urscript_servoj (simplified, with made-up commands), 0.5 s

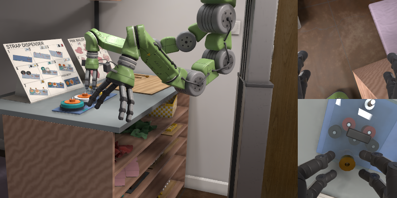R joints -2 43 22 40 136 127 37, 682 -172 53, 6 1 -100, -17 98 0, 39, tips 19 -27 147, 18 28 147, -18 28 147, -18 -27 147. L joints 45 -10 64 78 130 135 -129, 425 542 132, 30 30 -91, 82 -57 8, 126, tips 18 74 147, 18 -74 147, -18 -74 147, -18 74 147. Torso joints 679. Base. Camera 182 1621 449, 10 -96 -24, -99 -11 3
right: servoj([-0.0370, 0.7475, 0.3776, 0.7044, 2.3689, 2.2111, 0.6522])
right: rq_move(176)
right: set_thumb([0.019, -0.027, 0.147])
right: set_index([0.018, 0.028, 0.147])
right: set_middle([-0.018, 0.028, 0.147])
right: set_ring([-0.018, -0.027, 0.147])
left: servoj([0.7889, -0.1825, 1.1116, 1.3597, 2.2696, 2.3532, -2.2570])
left: rq_move(0)
left: set_thumb([0.018, 0.074, 0.147])
left: set_index([0.018, -0.074, 0.147])
left: set_middle([-0.018, -0.074, 0.147])
left: set_ring([-0.018, 0.074, 0.147])
set_torso([0.679])
set_base([0.000, 0.000, 0.0000])

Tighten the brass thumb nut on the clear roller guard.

right: servoj([-0.0415, 0.8056, 0.3950, 0.5631, 2.3684, 2.1952, 0.1482])
right: rq_move(213)
right: set_thumb([0.019, -0.019, 0.147])
right: set_index([0.018, 0.017, 0.147])
right: set_middle([-0.018, 0.017, 0.147])
right: set_ring([-0.018, -0.019, 0.147])
set_base([0.000, 0.000, -0.0002])
